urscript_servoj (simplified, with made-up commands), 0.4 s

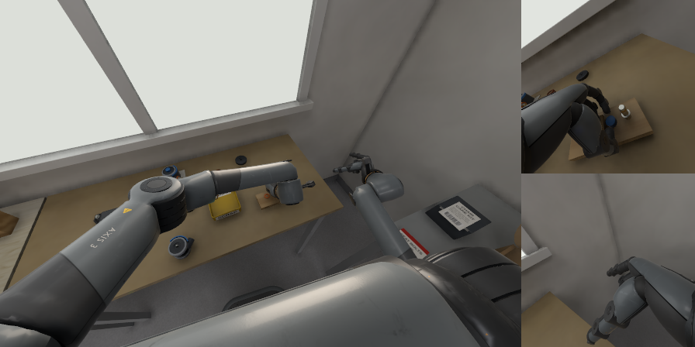R joints -25 27 11 116 6 -36 93, 492 -483 132, 73 31 -61, 39 -92 0, 71, tips 17 -13 122, 29 105 124, 6 44 75, -13 40 67. L joints 71 -2 -86 62 -147 73 -71, 489 -202 24, 4 -14 -99, -97 -26 0, 15, tips 17 -25 107, 26 -68 109, 6 -44 75, -13 -40 66. Torso joints 715. Base. Camera 123 -21 664, 60 -17 -78, -27 -96 0
right: servoj([-0.4404, 0.4722, 0.1833, 2.0177, 0.1074, -0.6266, 1.6267])
right: rq_move(68)
right: set_thumb([0.017, -0.013, 0.122])
right: set_index([0.029, 0.105, 0.124])
right: set_middle([0.006, 0.044, 0.075])
right: set_ring([-0.013, 0.040, 0.067])
left: servoj([1.2434, -0.0299, -1.5003, 1.0840, -2.5633, 1.2760, -1.2343])
left: rq_move(216)
left: set_thumb([0.017, -0.025, 0.107])
left: set_index([0.026, -0.068, 0.109])
left: set_middle([0.006, -0.044, 0.075])
left: set_ring([-0.013, -0.040, 0.066])
set_torso([0.715])
set_base([0.000, 0.000, 0.0000])

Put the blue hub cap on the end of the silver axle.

right: set_thumb([0.017, -0.012, 0.122])
right: set_middle([0.006, 0.044, 0.074])
left: servoj([1.2344, -0.0449, -1.5071, 1.0565, -2.5715, 1.2595, -1.2332])
left: rq_move(214)
left: set_thumb([0.017, -0.024, 0.107])
left: set_index([0.026, -0.067, 0.109])
left: set_middle([0.006, -0.044, 0.074])
set_base([0.000, 0.000, -0.0002])
